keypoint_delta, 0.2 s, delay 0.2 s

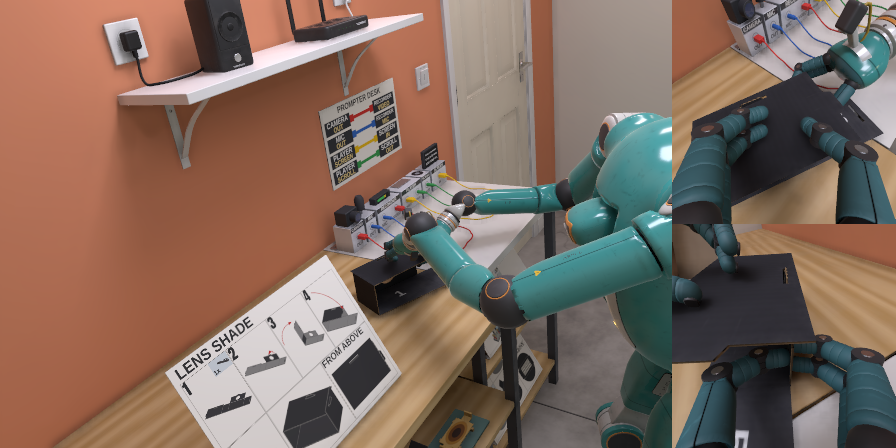R 70 765 1393, -77 46 -44, -47 6 88, 0, tips 0 -2 127, 12 13 129, -12 12 131. L 59 693 1321, -14 63 77, 99 15 6, 35, tips 0 27 145, 12 -25 146, -12 -26 146. Base. Camera 808, -7 40 91, 99 17 0

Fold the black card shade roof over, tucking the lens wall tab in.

R500502500t500509493i500495498m500487492 L500518500505501500496499499t500500500i500500500m500500500 B500500500
